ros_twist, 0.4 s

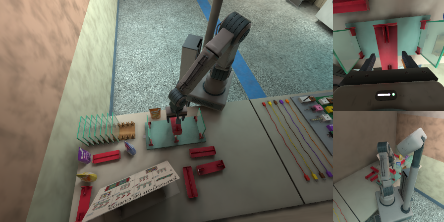R -98 -389 1041, -1 1 -100, -87 -50 0, 76. Base. Camera 20 -800 1825, -21 48 -85, 93 38 -1

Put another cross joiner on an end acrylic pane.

twist: {linear: {x: 0.077, y: -0.039, z: 0.129}, angular: {x: 0.02, y: -0.03, z: 0.33}}
gripper: {position: 0.082}
cmd_vel: {linear: {x: 0.000, y: 0.000}, angular: {z: 0.000}}
